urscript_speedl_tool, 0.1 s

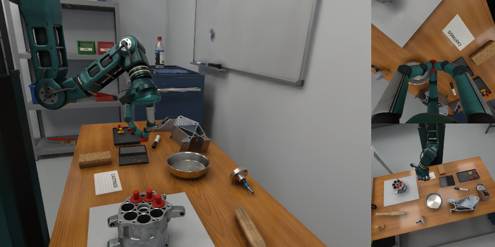R -116 250 662, 0 100 1, -58 -1 82, 6, tips 0 -11 151, 9 5 151, -10 6 151. Base. Camera 427, 1 31 95, 100 -3 0

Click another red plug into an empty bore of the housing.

speedl(in_tool([0.096, -0.255, -0.002, 0.01, 0.04, 0.95]), a=5)
rq_move(214)
set_thumb([0.000, 0.000, 0.000])
set_index([0.000, 0.000, 0.000])
set_middle([0.000, 0.000, 0.000])
set_base([0.000, 0.000, 0.00])
